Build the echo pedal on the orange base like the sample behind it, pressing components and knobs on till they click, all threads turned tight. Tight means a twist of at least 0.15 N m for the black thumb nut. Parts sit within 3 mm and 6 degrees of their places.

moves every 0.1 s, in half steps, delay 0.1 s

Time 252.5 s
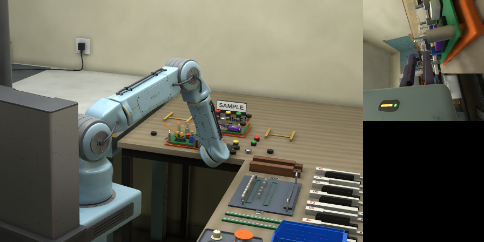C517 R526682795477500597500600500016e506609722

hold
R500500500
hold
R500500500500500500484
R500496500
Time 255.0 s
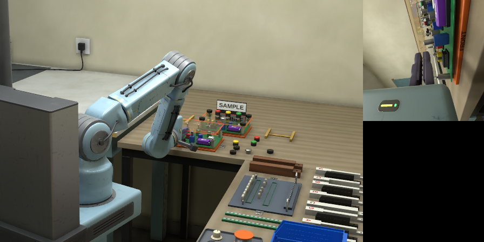C517 R514680798553499585499600501003e503606724

R500512500
hold
R500502500
hold
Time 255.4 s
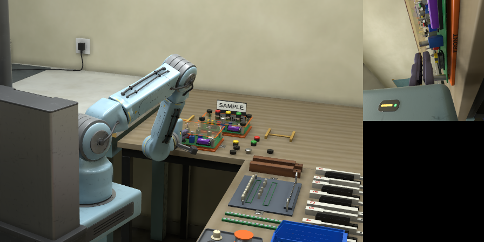C517 R514682798554499584499600502003e503608725

hold
R500500500
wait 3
R500504500
R500510500
R500512500
R500510500
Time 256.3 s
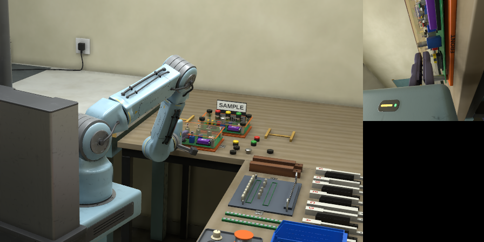C517 R514683798554499584499600502003e503610725

R500506500
hold
hold
R500500500500500500500
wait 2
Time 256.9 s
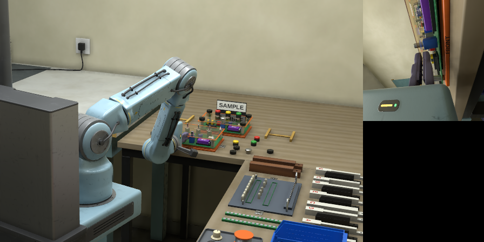C517 R514685798554499584499600502003e504611725

R500502500
R500504500
hold
hold
R500504500498500501527
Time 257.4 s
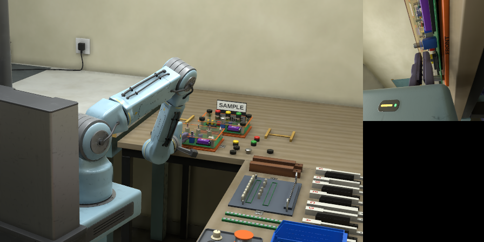C517 R514685798554498584500600502003e504611725

hold
hold
hold
hold
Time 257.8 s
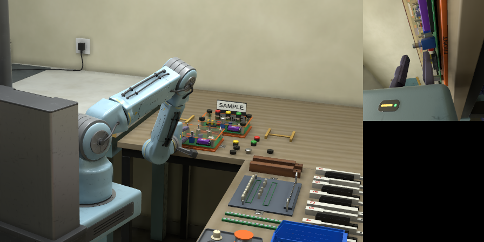C517 R514686798554499584499600501033e503611726

hold
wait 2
R491502489
R478502469
R474488467503500500500
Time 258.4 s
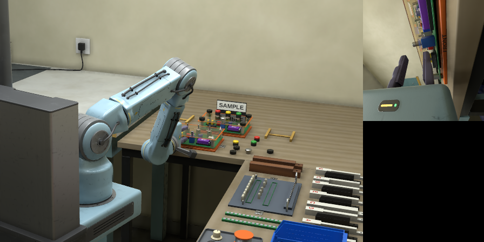C517 R513686797554499584499600501033e504611725

R478466490509498498500
R482442519513496494500
R483420541519494491500e487470498
R488428550517496504500
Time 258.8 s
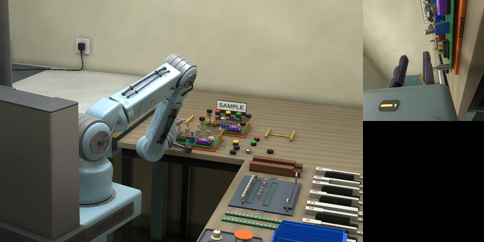C517 R508676796552492585502600509033e504608724

R495466546508498528500
R493494543500496545500
R490506540494496551500
R480508541491496553500
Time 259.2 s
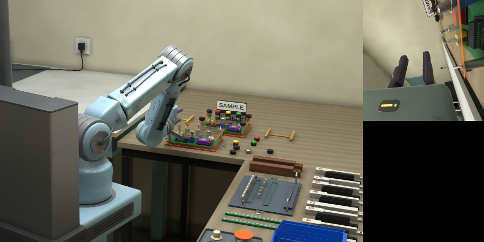C517 R507670807551499586479597513033e500602724

R470510542486496557500e492472491
R462508538481496561500
R452506533476498561500
R440502526470498560500
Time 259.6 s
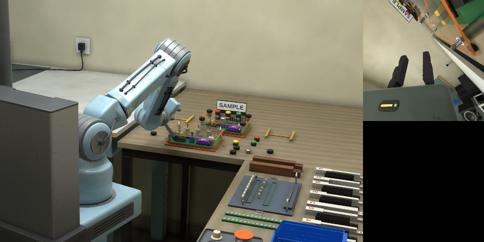C517 R500672816542529586439579503033e498595722

R432500514465500557500e471456491
R439496503465502549500e474462491
R459494496477502531500
R475494493484502519500
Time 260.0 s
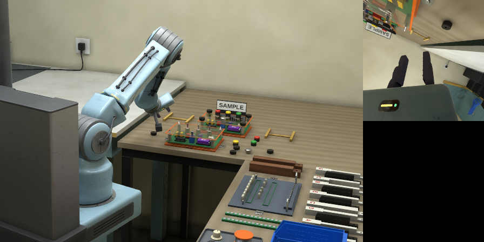C517 R487671819525561575414549489033e492587721

R482496492486502512500
R482496492485502510500
R482494492487502509500
R484494490488502510500
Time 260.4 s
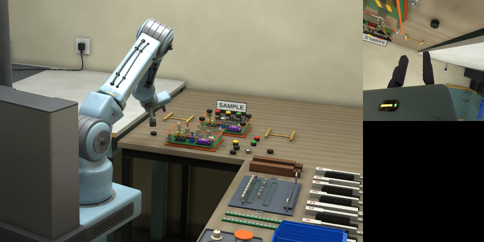C517 R482670817519570568409539485033e484581721

R485494492486504512500e462478502
R482492492486504512500e472484501
R481492490486504512500e495490494
R481490482484506512500e519498489
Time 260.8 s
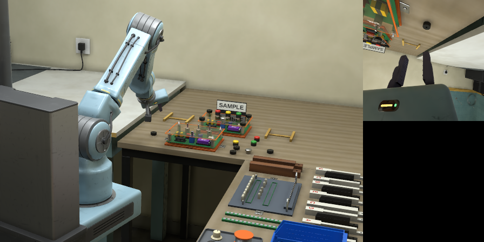C517 R478668815514578561406530484033e477576721

R479488476481506511500e537504484
R478488474479506510500e541508486
R479488476479506510500e536512490
R480488477478506511500e532512491
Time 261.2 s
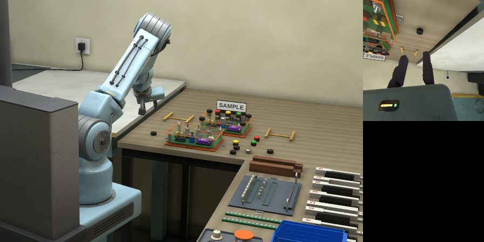C517 R474665811510586549403520485033e483576718

R480492465474510512500e526512493
R482510431458518515500
R481524405445524516500
R485520410448522513500e517514501
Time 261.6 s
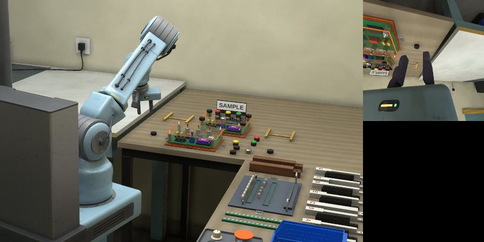C517 R469666799504597525400506493033e488578717

R492508436461516507500e523520502
R498502467479510503500e515514503
R499502490
hold
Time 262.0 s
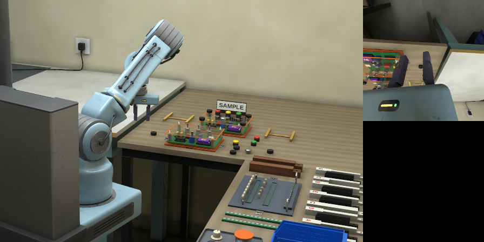C517 R467667787499600501400499503033e492581717

hold
hold
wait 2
R500500503502502499500
R501500504503504497500
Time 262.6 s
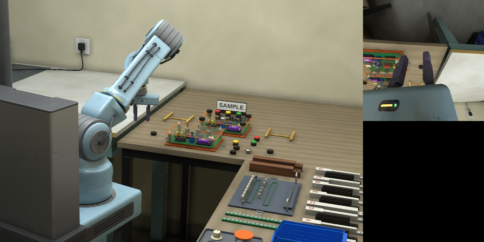C517 R467668787500600501400500503033e492581717

R502500506505506496500
R502502509507508496500
R501500510509508495500
R501500513510510494500e494496500
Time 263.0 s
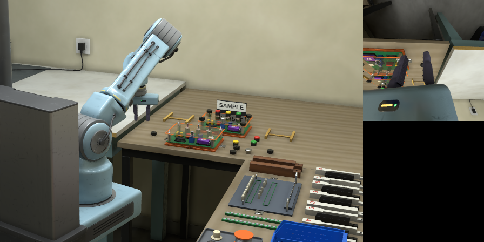C517 R468668789503600505400502508033e490580717

R501500513513514494500e494496500
R500500516515514495500e489492499
R497496518516516494500e486488499
R497494521519516494500e484488500
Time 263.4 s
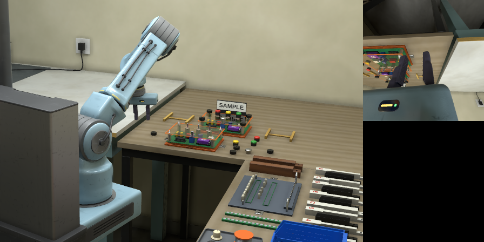C517 R468667792508599515402505518033e489579717

R497494521522516494500e483486499
R493492522523518496500e482486497
R490490525524518500500
R486488523525516502500
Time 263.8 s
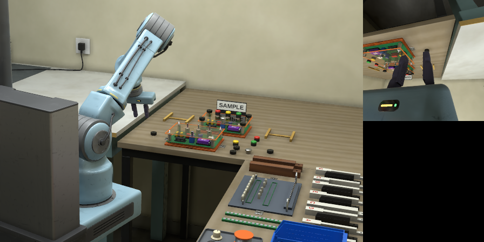C517 R467666797514595529405505532033e485576717

R483488523525514505500
R476486521526512509500
R475484519526512512500e482484494
R468482518526510515500e482484494
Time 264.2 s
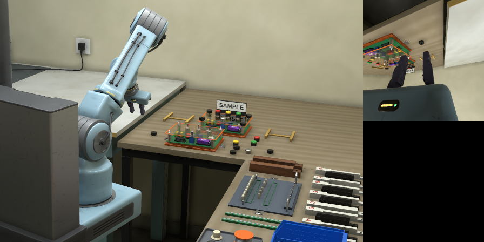C517 R462663802514588545409493541033e480572716

R459484517524506519500e479484494
R452488512521502521500e478484496
R444488509518496524500e482488497
R436492505514490525500e486492499
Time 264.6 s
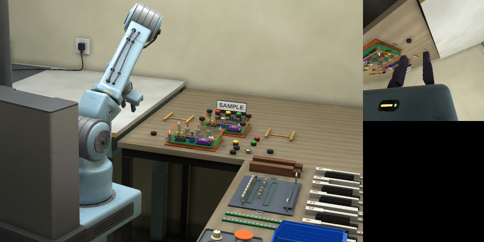C517 R453660805503580559413473541033e475569715

R433496502509484526500e489498502
R428498499507478526500e493500504
R435496498504474523500e495504507
R445496498503472519500e495504507
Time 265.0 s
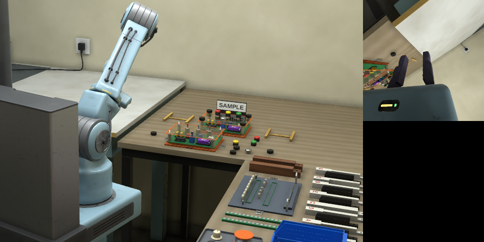C517 R438659806480575563416454527033e473568715

R458496497502472514500e490502506
R475496498499474508500
R487494498498474504500e483496502
R500494497499476498500e487496501
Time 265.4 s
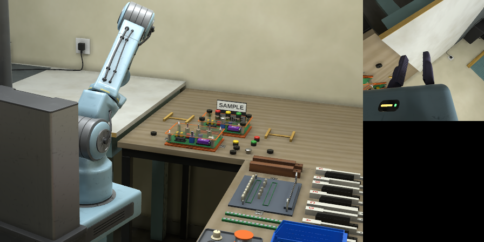C517 R430658805461572558416446510033e470568717

R512494495495478494500e484494500
R515496493492480491500
R521498490489482491500
R525498486488484489500e480492499
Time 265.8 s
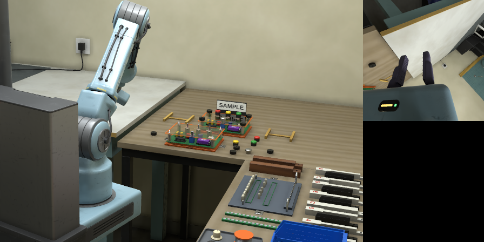C517 R432657804456576548413450498033e466566717

R531498484485486486500e485492497
R535498483484486485500
R537498481484488485500
R540496479484492482500
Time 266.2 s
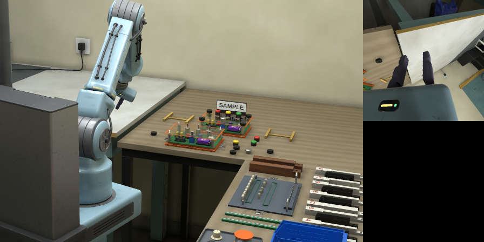C517 R439656800460585534409459494033e463565716

R543494479483494480500e486494496
R545492479483496480500
R547494481484498482500
R542490482484500482500
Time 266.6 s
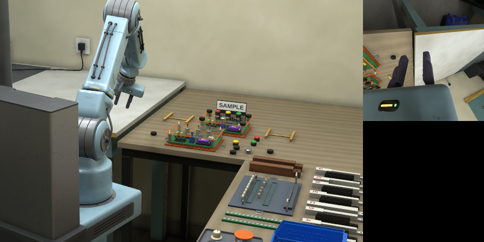C517 R449655795471593522404472495033e459563716

R542488482484500482500
R541486483486502483500
R541486483488502484500e495496497
R535486485488502484500e496496495
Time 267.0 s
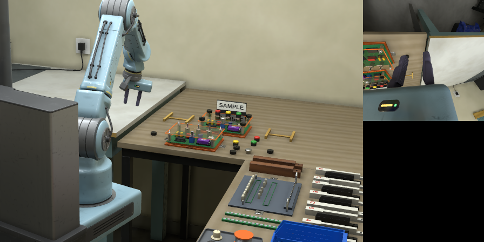C517 R458652791484598511401484498033e456562715

R534486487490504485500
R529488488491504487500
R525490489494504490500
R520490493495504491500
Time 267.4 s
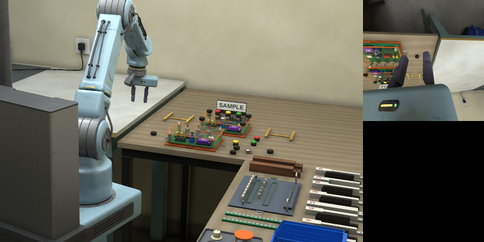C517 R465649788494600504400494502033e455561714

R515492495496502493500
R512494495496500495500
R507498496497500497500
hold
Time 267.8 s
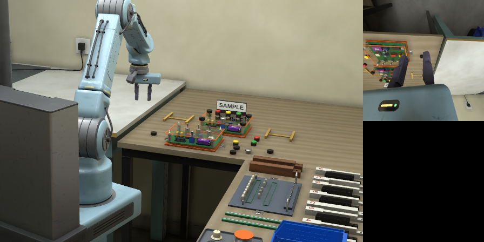C517 R468648787499600501400499503033e454561714

hold
hold
R499522498
R497548500
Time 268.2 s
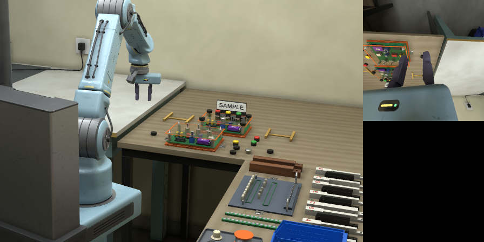C517 R468648787500600501400500503033e454561714

R497568503
R496574501
R497566500
R498546501
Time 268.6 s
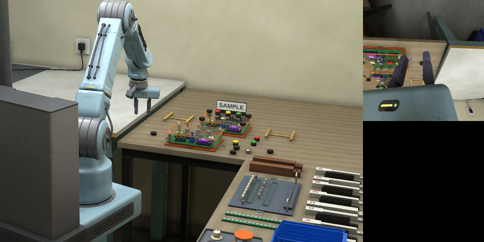C517 R467663787500600501400500503033e455566719

R500524500
hold
hold
hold
B504501500
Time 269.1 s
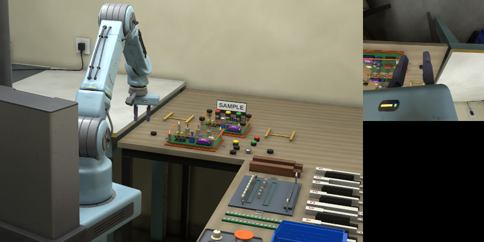C517 R467668787500600501400499503033e455568722

B514504500
B528507500
B541510500
B550513500
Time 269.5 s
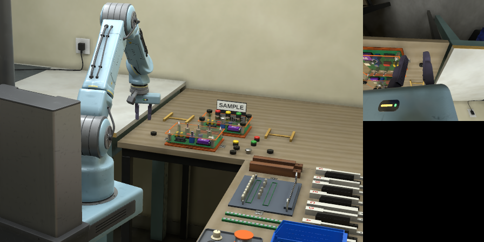C517 R469667793500600501400500503033e457568727

B555514500
B556514500
B551513500
B543511500
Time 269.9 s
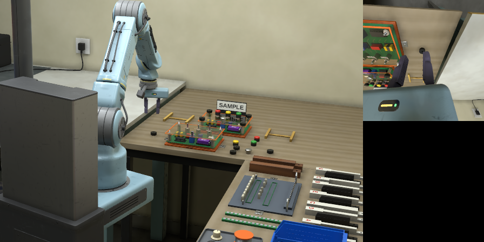C517 R476668816500600501400499503033e464568750

B531508500
B518504500
hold
hold
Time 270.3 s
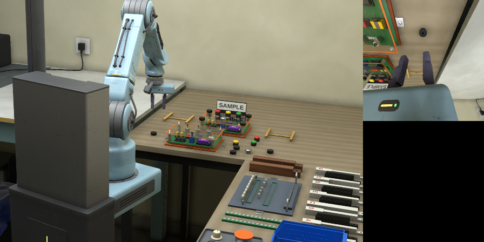C517 R481668831500600501400499503033e468568765

hold
hold
hold
hold
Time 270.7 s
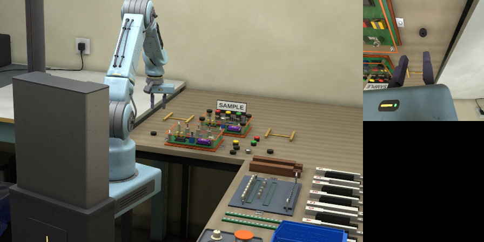C517 R481668830500600501400500503033e468568765

R499496498500488500500
R497496497500472500500
R495524494500450500500
R492558494500428500500
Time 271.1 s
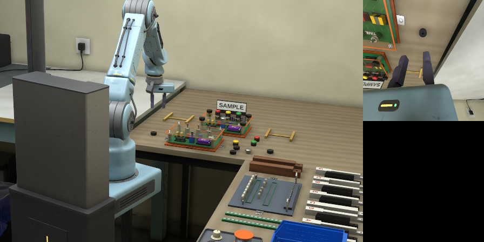C517 R480668830500600501401500488033e469568764

R492574494500420500500
R492570494500426500500
R495560494500448500500
R497544497500476500500
